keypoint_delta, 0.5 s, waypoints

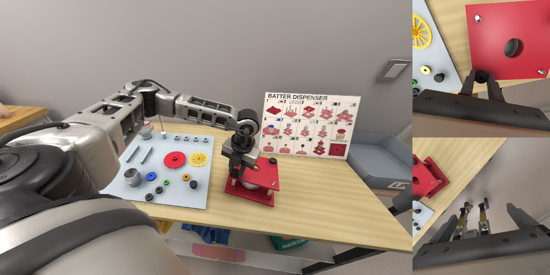R 338 201 60, 0 100 0, 78 0 -63, 110. L 108 411 311, 0 100 0, 82 0 -57, 27. Base. Head 39 39. Camera 530, 0 63 78, 100 0 0

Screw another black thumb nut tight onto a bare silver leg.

R500500500 L500500500457500492544500509 B500500500 E499500
